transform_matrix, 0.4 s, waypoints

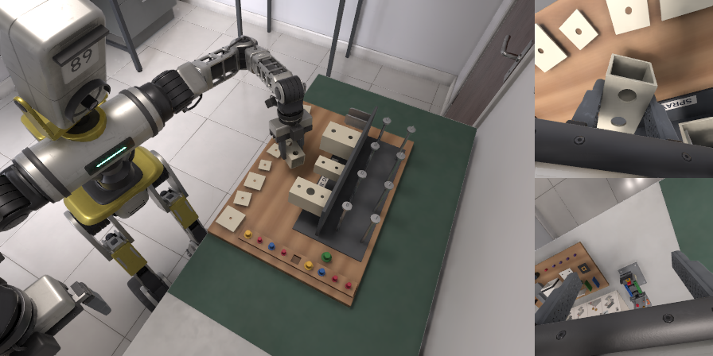R 420 -240 370, 0 0 -100, 0 100 0, 110. L 317 400 100, 17 -7 -98, 38 93 0, 44. Base. Camera 671 -102 877, -37 41 -83, 74 67 0
right matrix: -1.000 -0.001 0.000 0.420 -0.001 1.000 0.001 -0.240 0.000 0.001 -1.000 0.370; gripper: 0.110
left matrix: -0.910 0.379 0.170 0.317 0.373 0.925 -0.068 0.400 -0.183 0.001 -0.983 0.100; gripper: 0.044
base: 0.000 0.000 0.000

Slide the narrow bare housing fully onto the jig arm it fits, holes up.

left matrix: -0.980 0.093 0.174 0.294 0.091 0.996 -0.018 0.481 -0.174 -0.002 -0.985 0.135; gripper: 0.036
